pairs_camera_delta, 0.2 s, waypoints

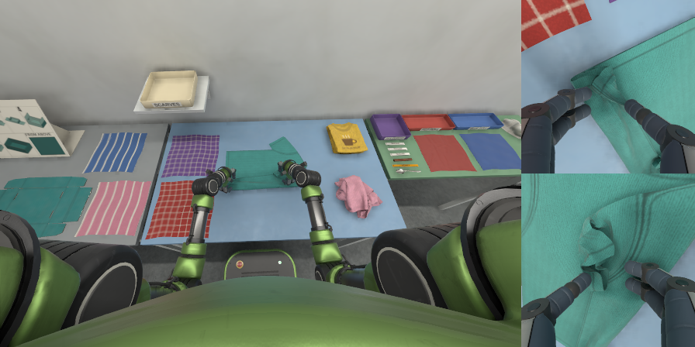R 114 7 931, -16 21 96, 48 87 -11, 40, tips 0 -29 146, 12 28 147, -12 28 147. L -147 43 906, 12 24 96, 42 -89 17, 39, tips 0 29 146, 12 -28 147, -12 -28 147. Base. Camera 1621, 0 -48 -88

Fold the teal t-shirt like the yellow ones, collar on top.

R: position x=-1 y=+0 z=+5 rotation rx=+2.6 ry=-1.1 rz=+0.6 grip=-1 thumb thumb_x=+0 thumb_y=+0 thumb_z=+0 index index_x=+0 index_y=+0 index_z=+0 middle middle_x=+0 middle_y=+0 middle_z=+0 | L: position x=-2 y=+2 z=+3 rotation rx=+1.6 ry=+0.7 rz=-0.4 grip=-1 thumb thumb_x=+0 thumb_y=+0 thumb_z=+0 index index_x=+0 index_y=+0 index_z=+0 middle middle_x=+0 middle_y=+0 middle_z=+0 | base forward=+0 left=+0 turn_left=+0.0
